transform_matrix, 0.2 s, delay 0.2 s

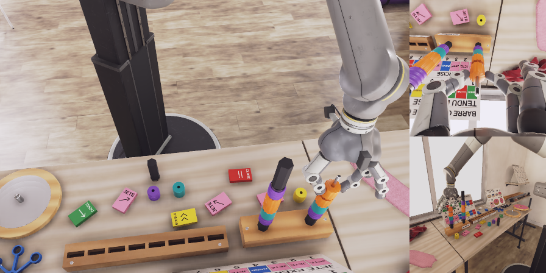R 704 -298 251, 11 -17 -98, 83 55 0, 31, tips 0 -29 176, 30 97 176, 0 25 178, -30 95 176. Base. Camera 608 -735 896, -27 53 -80, 89 46 0
matrix: -0.539 0.835 0.112 0.704 0.817 0.551 -0.173 -0.298 -0.206 -0.002 -0.979 0.251; gripper: 0.031; thumb: 0.000 -0.029 0.176; index: 0.030 0.097 0.176; middle: 0.000 0.025 0.178; ring: -0.030 0.095 0.176
base: 0.000 0.000 0.000

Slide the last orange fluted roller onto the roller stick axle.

matrix: -0.539 0.834 0.115 0.704 0.816 0.551 -0.174 -0.298 -0.208 0.000 -0.978 0.242; gripper: 0.016; thumb: 0.000 -0.019 0.173; middle: 0.000 0.009 0.173; ring: -0.030 0.094 0.176
